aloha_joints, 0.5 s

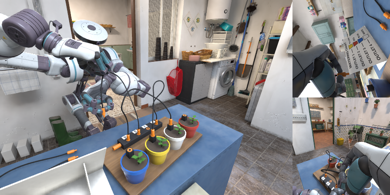R joints 11 109 38 96 137 -49 3, 736 -393 320, 3 53 -85, 95 24 19, 0, tips 23 48 135, 28 64 136, 9 55 79. L joints 102 -6 -64 91 15 -47 -27, 773 -440 199, 92 -25 -29, 20 96 -20, 0, tips 24 -44 132, 28 -69 135, 9 -55 78. Torso joints 284. Base. Camera 1166 -744 455, -51 76 -39, 83 56 0
[1.787, -0.110, -1.116, 1.591, 0.254, -0.815, -0.475, 0.00, 0.024, -0.044, 0.132, 0.028, -0.069, 0.135, 0.009, -0.055, 0.078, 0.186, 1.909, 0.655, 1.678, 2.385, -0.860, 0.047, 0.00, 0.023, 0.048, 0.135, 0.028, 0.064, 0.136, 0.009, 0.055, 0.079, 0.284, 0.000, 0.000, 0.000]

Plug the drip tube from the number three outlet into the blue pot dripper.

[2.034, -0.161, -1.307, 1.298, 0.386, -0.758, -0.247, 0.00, 0.027, -0.063, 0.123, 0.031, -0.050, 0.123, 0.009, -0.055, 0.078, -0.080, 2.046, 0.759, 1.361, 2.595, -0.894, -0.213, 0.00, 0.028, 0.071, 0.120, 0.033, 0.043, 0.120, 0.009, 0.055, 0.079, 0.284, 0.000, 0.000, 0.000]
